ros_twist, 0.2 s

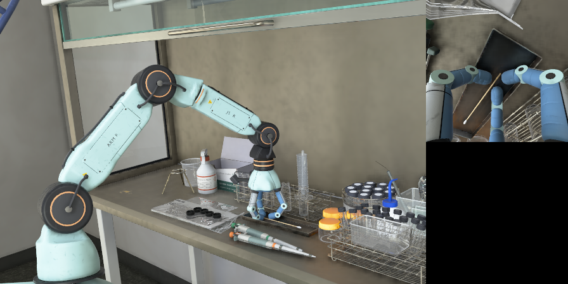R 240 -483 4, -5 4 -100, 71 -70 -7, 18, tips 0 -17 132, 15 8 132, -15 9 132. Camera -1171 -459 536, 98 8 -20, 6 -99 -9

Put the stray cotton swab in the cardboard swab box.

twist: {linear: {x: 0.000, y: 0.000, z: 0.000}, angular: {x: 0.00, y: 0.00, z: 0.00}}
gripper: {position: 0.009}
thumb: {thumb_x: 0.000, thumb_y: 0.014, thumb_z: -0.002}
index: {index_x: -0.010, index_y: -0.008, index_z: -0.002}
middle: {middle_x: 0.011, middle_y: -0.008, middle_z: -0.001}
